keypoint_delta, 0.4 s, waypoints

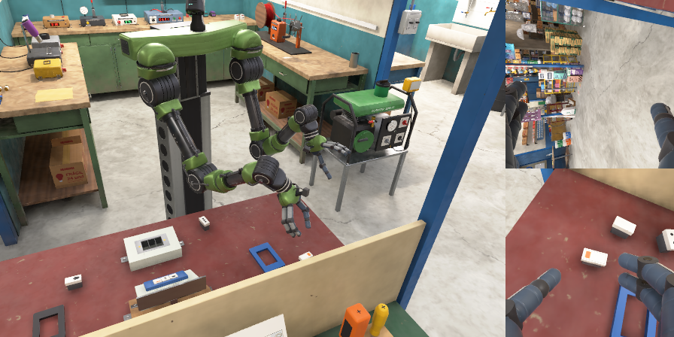R 196 805 907, 38 77 -51, -63 -19 -75, 60, tips 0 -39 146, 12 38 146, -12 38 146. L 362 731 1204, 63 36 -69, -24 93 26, 126, tips 0 75 145, 12 -74 147, -12 -74 147. Base. Camera 921, 2 54 84, 100 -4 0

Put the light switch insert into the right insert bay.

R501487477435539548453541546t500500500i500501500m500500500 L500500500 B500500500
